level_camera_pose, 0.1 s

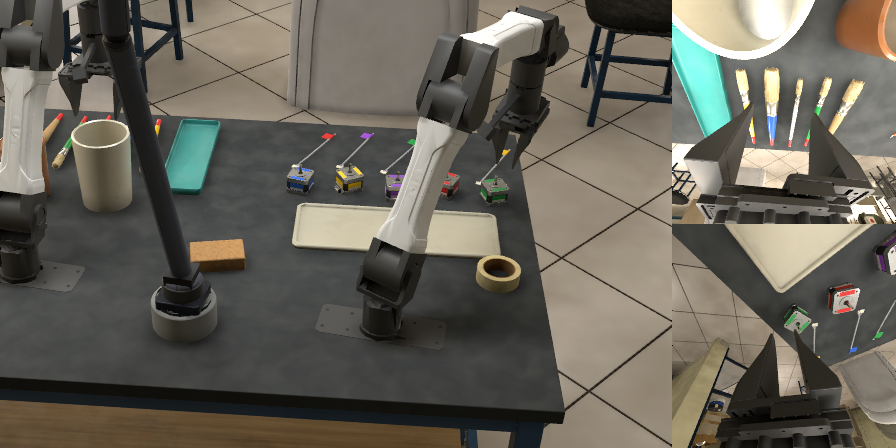R 332 933 1559, 2 99 14, -89 -5 46, 26. L -411 930 1683, 2 100 -2, -98 2 18, 75. Camera 1050, 2 57 82, 100 -3 0
R583733640502599514411495546026 L397732671502600498402502518075

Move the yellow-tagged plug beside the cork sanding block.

R580735649504599517413495549026
